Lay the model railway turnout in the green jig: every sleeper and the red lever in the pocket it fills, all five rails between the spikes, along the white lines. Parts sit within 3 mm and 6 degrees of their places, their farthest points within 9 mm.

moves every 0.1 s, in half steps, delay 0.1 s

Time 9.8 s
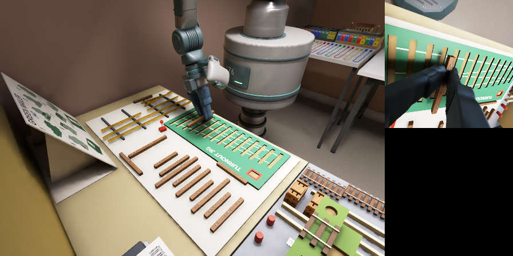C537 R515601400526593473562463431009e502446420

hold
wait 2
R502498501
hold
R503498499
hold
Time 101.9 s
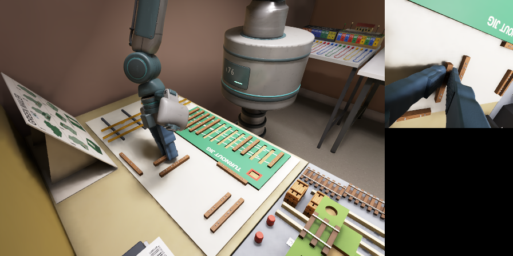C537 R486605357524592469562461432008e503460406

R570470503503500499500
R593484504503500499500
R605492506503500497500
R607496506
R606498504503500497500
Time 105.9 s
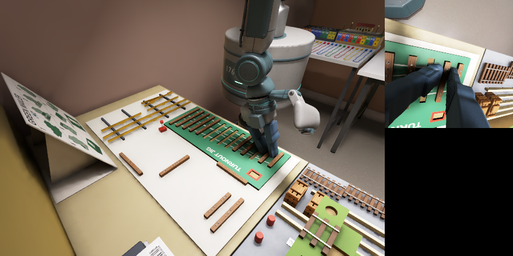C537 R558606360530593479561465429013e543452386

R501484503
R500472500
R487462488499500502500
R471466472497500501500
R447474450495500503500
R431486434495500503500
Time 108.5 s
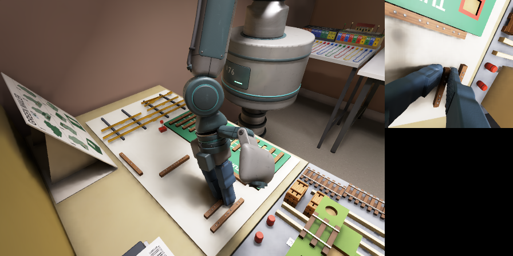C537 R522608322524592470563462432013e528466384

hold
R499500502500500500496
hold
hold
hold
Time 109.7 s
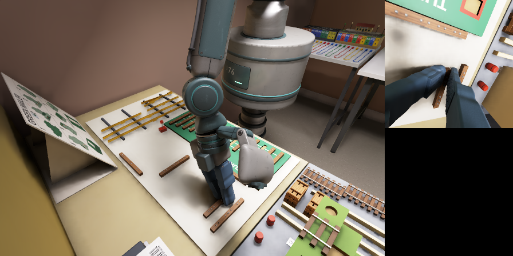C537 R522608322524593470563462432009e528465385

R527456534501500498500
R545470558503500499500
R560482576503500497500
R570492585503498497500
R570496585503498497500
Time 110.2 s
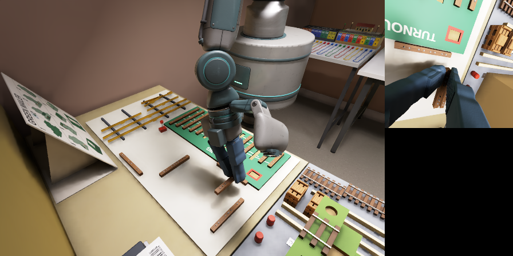C537 R530599333524593471563462432009e532453389

R569500587505500497500
R569500587
R571500587503500497500
R569500587503500497500
R563502579503500497500
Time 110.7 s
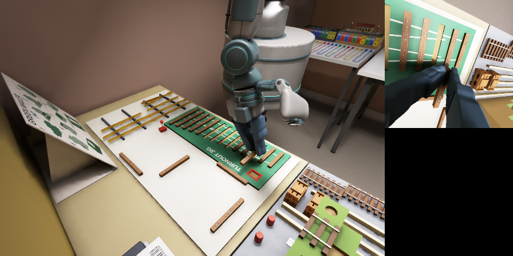C537 R548598355526593474562463431009e539445392

R556504570
R543508556503498499500
R532510539
R516508522503500499500
hold
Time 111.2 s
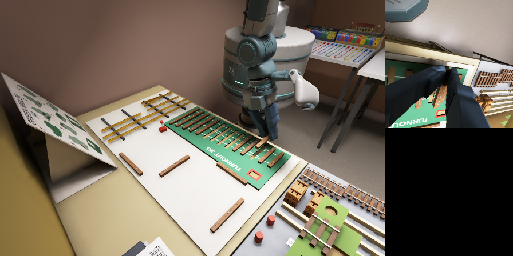C537 R561600371528593476562464430009e544445391

hold
hold
R503510503504498501500
R505522504506498500500
R505524504
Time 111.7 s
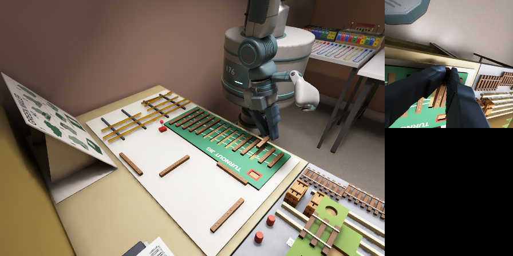C537 R562601372528594478562465430008e545446390

R501518503502500501500
R499508504
R499504504
hold
R499500502
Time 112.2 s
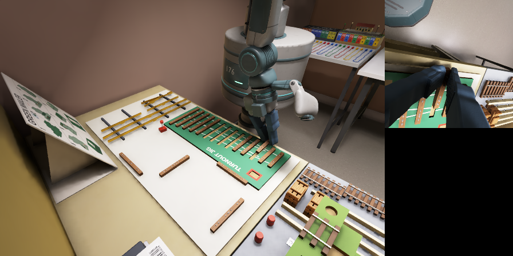C537 R562606373528594481562467429008e544450387

hold
hold
R499498502
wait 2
R499498502
R499498502500500500507
hold
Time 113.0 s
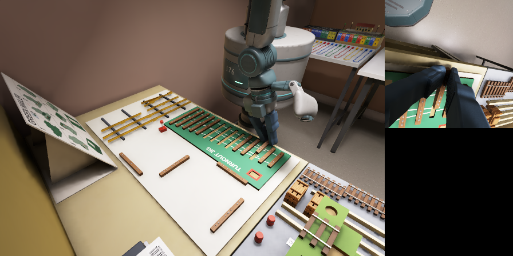C537 R562606372528594481563467429008e544450387

hold
hold
hold
hold
R516496516
R530494530
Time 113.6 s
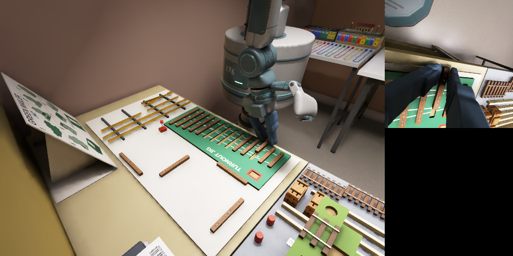C537 R562606372528594481562467429015e544450387

R537494537
R534496532497498501500
R530500512494490505500
R525502495491480508500
R511502487494484506500
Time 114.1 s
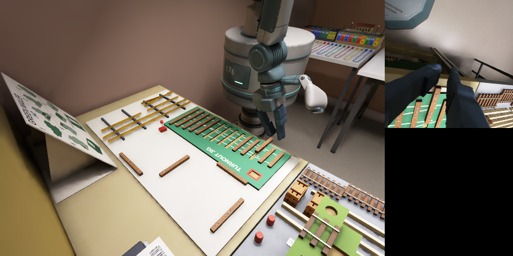C537 R570606378527594480566467433015e550450385

R497500489497494503500
R490498491
R490498493
R490498493
R492498493
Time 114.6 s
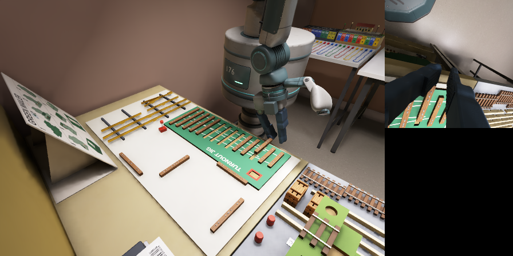C537 R569606375526594479570467437015e552450384

hold
hold
hold
R496496499
R493496496
R492498493
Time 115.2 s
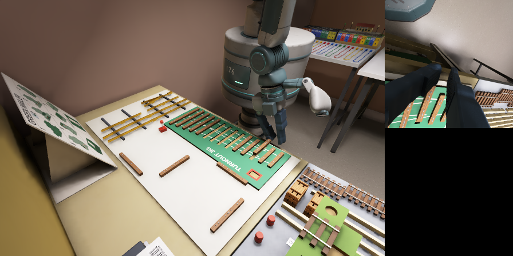C537 R568606374526594479571467437015e551450385

R493498496
hold
hold
hold
R495498496
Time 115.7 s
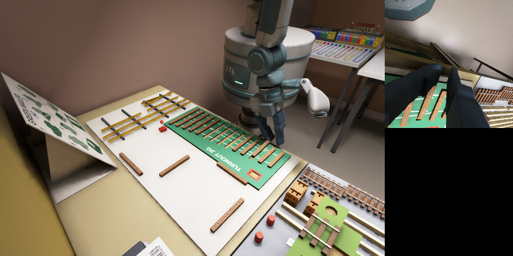C537 R567606373526594479570467437015e550450385

R490498493
R488498490
R492498493
R497498497
hold
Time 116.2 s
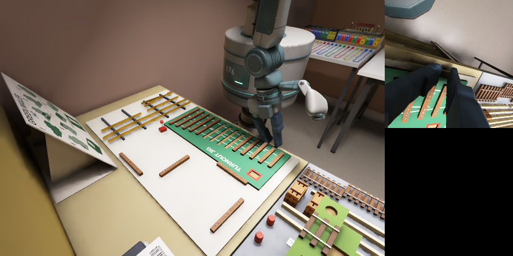C537 R564606370526594479570467437015e548450385

R501496503
R505494506
hold
hold
hold
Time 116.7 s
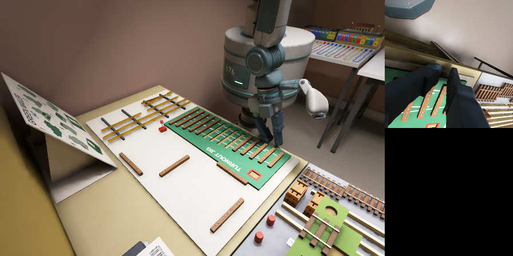C537 R565606371526594479570467437015e549450386

R499488502
R499476502500498500500
R494468498502492501500
R488466492503482503500
R477474486503472505500
R471484485504466508500
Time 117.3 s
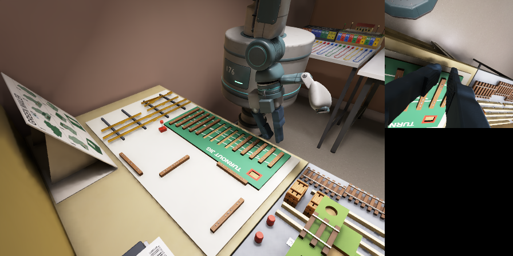C537 R564600370526595482574468441015e549444389

R468492482504462508500
R468496482504462508500
R466498483503462509500
R466498483503462509500
R468498482503462509500
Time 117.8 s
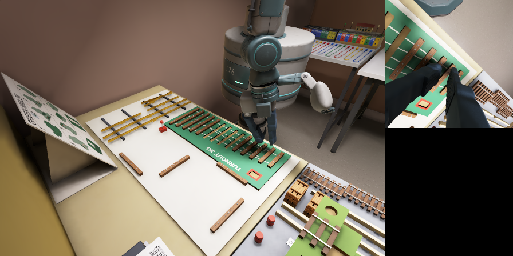C537 R555599364524597492591475468015e546444391

R467498483503462509500
R468498482501460511500
R466498481499460510500
R466498481499462510500
R466496481499464510500
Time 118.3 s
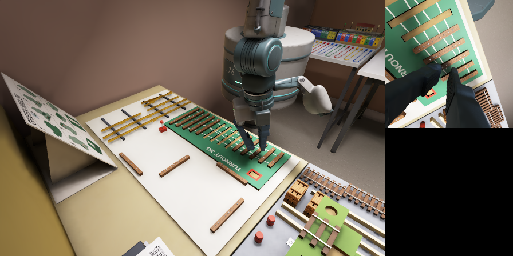C537 R547599358517599501598483501015e545446389

R466496481499462510500
R467498479498462508500
R467498479498462508500
R468498482497464510500
R469496480495462509500
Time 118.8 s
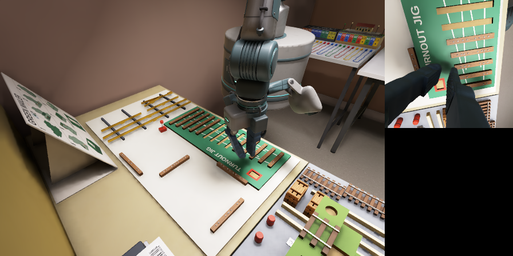C537 R538599352509599504593490535015e544448388

R469498480495462509500
R469500480496466507500
R473502485496470507500
R478504489496476505500
R485506493497484503500
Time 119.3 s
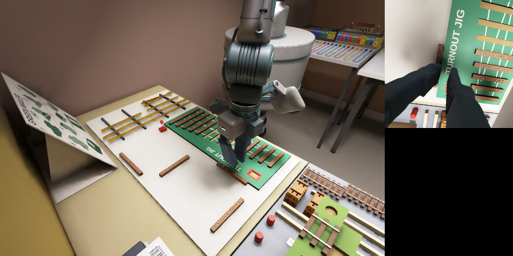C537 R530599346502600502578498563015e543450387

R493504496497492501500
R498500499
hold
hold
R501508496499498502500
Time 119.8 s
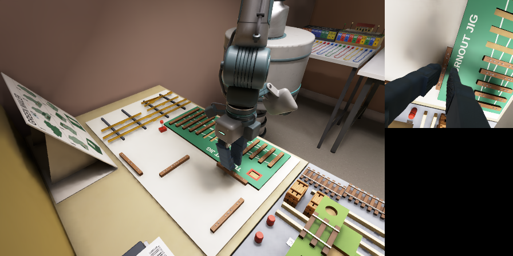C537 R528600345500600500573500569015e542451387

R502520492
R502528494499498502500
R500526500
R501514504
R499504502
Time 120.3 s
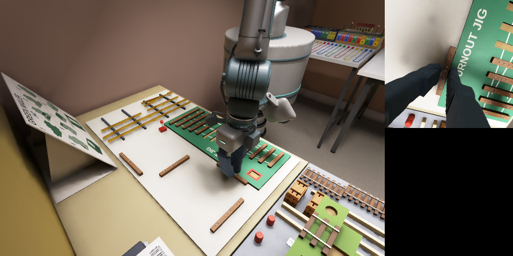C537 R528606344499600500572500570015e542455384

R498498499
R495498496
R490498493
R487496489
R485496487
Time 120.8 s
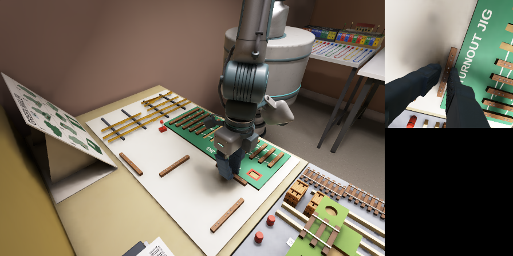C537 R527607342499600500572501570015e541457383

R485496487
R490498493
R494498498
R499496502
hold
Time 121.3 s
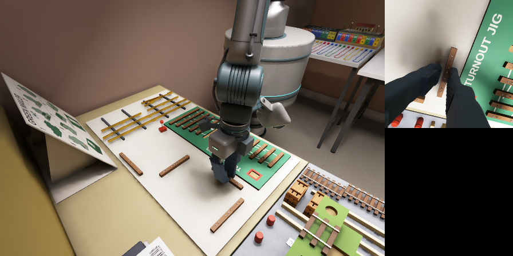C537 R524607340499600500572501569015e539458383

R503496503
hold
hold
hold
R499484502
R499470502
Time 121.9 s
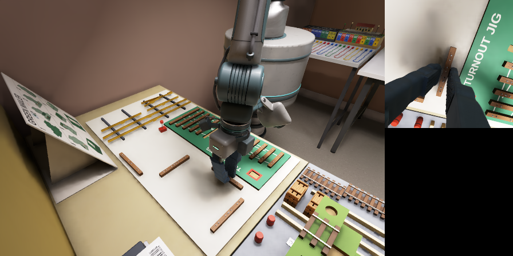C537 R524606340499600500572501570015e540458383

R499464504504500495500
R500466508508500488500
R497474510514500481500
R494482511517500478500
R492492512518502476500
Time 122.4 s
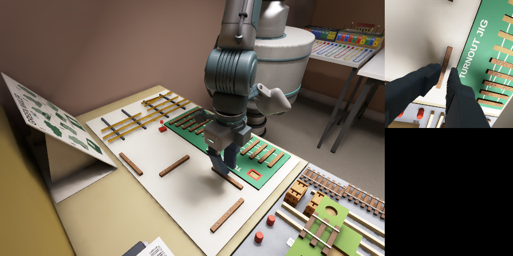C537 R523599341508599507571489569015e538455386

R494498513518502476500
R494502513516500476500
R496506511515500480500
R495512509511500485500
R498514508507500490500
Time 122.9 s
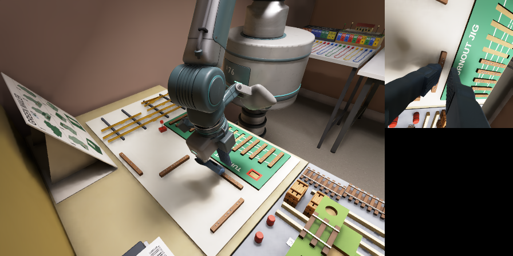C537 R522600344528594522567465565015e530464384

R498510506504500495500
hold
hold
hold
R500510500
R500522500502500501500
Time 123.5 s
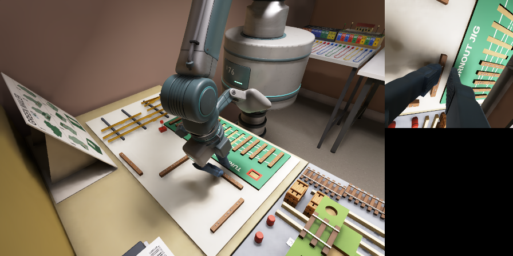C537 R521602344531592524566461564015e528469383

R499528502
R499524502
R499516502
R499508502
hold
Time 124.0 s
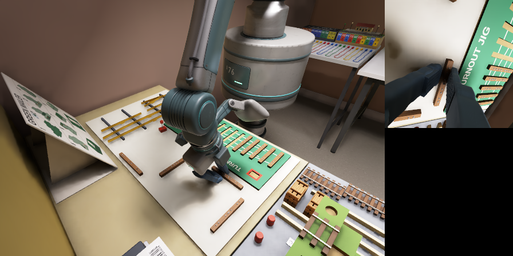C537 R521608344531592525566460564014e527474381

hold
R503504505500500500495
hold
hold
R501502503
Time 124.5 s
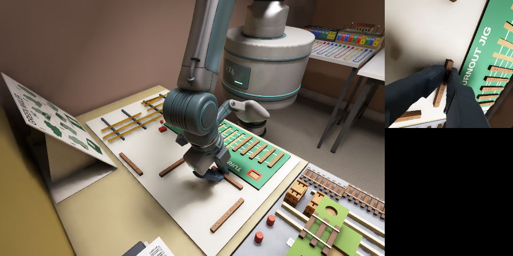C537 R521608344530592525567461564009e527474381

R501500503501500498497
hold
hold
R501478503
R501458503499502502500
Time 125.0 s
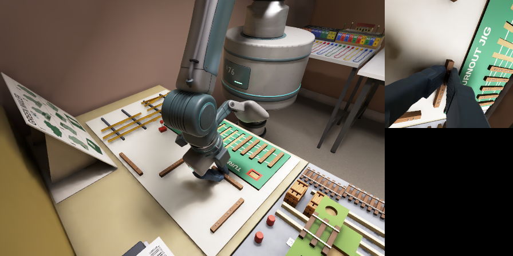C537 R521608344531592526566460563008e527475381

R504448508499508502500
R507458517500516500500
R510470522500526500500
R512480527500534500500
R516488530500538500500
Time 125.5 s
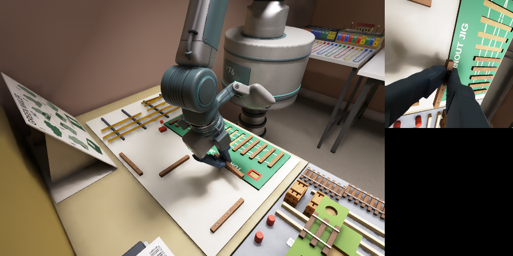C537 R523599347533592521575461553008e528465385

R516494530502538501500
R516496530502536501500
R516498530500536500500
R516498530500536500500
R516498530502536501500
